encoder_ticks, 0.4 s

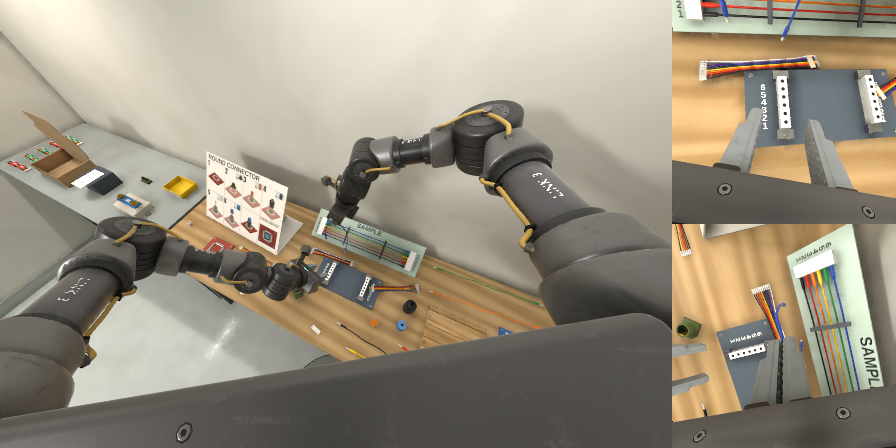R joints 87 14 -115 84 -49 -5 106, 582 -75 221, 17 22 -96, 80 -60 0, 2. L joints 65 18 -124 101 -4 -43 91, 454 1 115, 42 -48 -77, -75 -66 0, 39. Torso joints 923. Base. Camera 123 -10 830, 59 -8 -80, -14 -99 0
3039,2213,742,3009,1491,1989,3257,2,2784,2253,642,3199,2000,1562,3079,39,923,0,0,2048

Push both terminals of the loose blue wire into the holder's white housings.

3086,2256,781,3222,1421,1922,3380,0,2744,2193,652,3169,2005,1525,3083,39,923,0,0,2048
